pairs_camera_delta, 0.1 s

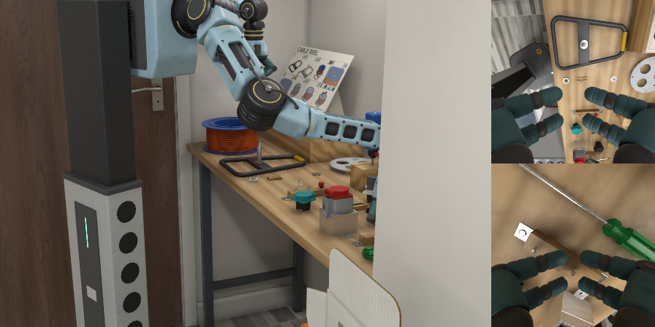R 328 155 1426, 0 96 27, -53 23 -81, 12, tips 19 -14 109, 19 15 109, -19 14 109, -19 -14 109. L 25 -248 1900, 0 96 28, 95 -9 29, 22, tips 19 19 109, 19 -19 109, -19 -19 109, -19 19 109. Base. Camera 575, -1 -96 -28

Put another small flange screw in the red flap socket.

R: position x=+1 y=+7 z=+2 grip=+1 thumb thumb_x=+0 thumb_y=+0 thumb_z=+0 index index_x=+0 index_y=+0 index_z=+0 middle middle_x=+0 middle_y=+1 middle_z=+0 ring ring_x=+0 ring_y=+0 ring_z=+0 | L: position x=+0 y=+0 z=+0 rotation rx=+0.0 ry=+0.0 rz=+0.1 grip=+1 thumb thumb_x=+0 thumb_y=+0 thumb_z=+0 index index_x=+0 index_y=+0 index_z=+0 middle middle_x=+0 middle_y=+0 middle_z=+0 ring ring_x=+0 ring_y=+0 ring_z=+0 | base forward=+0 left=+0 turn_left=+0.0
